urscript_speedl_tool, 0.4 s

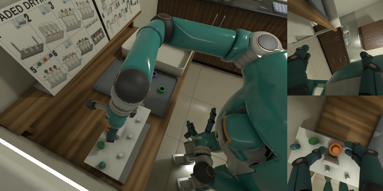R -92 442 180, -33 94 2, 1 -2 100, 49, tips 0 -33 145, 12 32 146, -12 33 147. L 291 585 281, 23 12 97, 40 -92 2, 126, tips 0 75 145, 12 -74 147, -12 -74 147. Base. Camera 630, 3 82 57, 100 -4 0

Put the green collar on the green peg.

speedl(in_tool([-0.003, 0.140, -0.105, 0.21, 0.04, -0.52]), a=5) # right
rq_move(148) # right
set_thumb([0.000, -0.003, 0.000]) # right
set_index([0.000, 0.003, 0.000]) # right
set_middle([0.000, 0.000, 0.000]) # right
speedl(in_tool([0.000, 0.000, 0.000, 0.00, 0.00, 0.00]), a=5) # left
rq_move(0) # left
set_thumb([0.000, 0.000, 0.000]) # left
set_index([0.000, 0.000, 0.000]) # left
set_middle([0.000, 0.000, 0.000]) # left
set_base([0.000, 0.000, 0.000])
